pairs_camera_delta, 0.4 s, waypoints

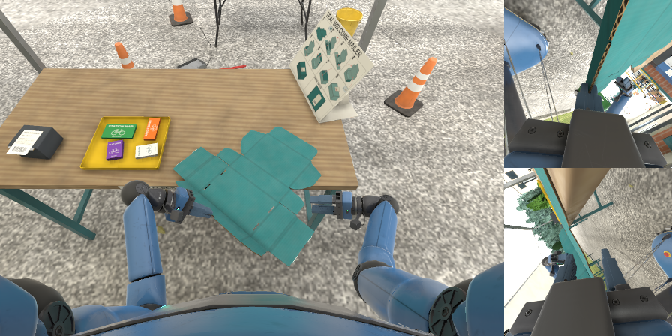R 222 130 872, -93 2 36, 26 72 64, 44. L -144 143 791, 75 33 58, 51 -84 -19, 3. Base. Head 0 57. Camera 1609, 0 -54 -84

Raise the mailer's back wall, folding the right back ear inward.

R: position x=-41 y=-10 z=+8 | L: position x=+0 y=+0 z=+0 rotation rx=+0.0 ry=+0.0 rz=-0.1 grip=-3 | base forward=+0 left=+0 turn_left=+0.0
